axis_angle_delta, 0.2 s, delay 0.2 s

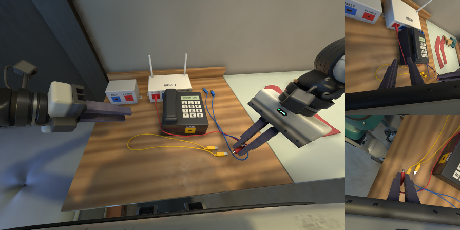R 283 -217 92, -9 28 -96, 95 32 0, 11. L 395 128 144, 42 -64 -64, 0 -71 71, 29. Base. Head -4 50. Camera 147 -5 423, 64 -5 -77, -7 -100 0

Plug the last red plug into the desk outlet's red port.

right position: 0.0 0.0 0.0; rotation: -0.53 -0.05 0.84 0.1; gripper: 0.0
left position: 0.0 0.0 0.0
base: 0.0 0.0 1.6
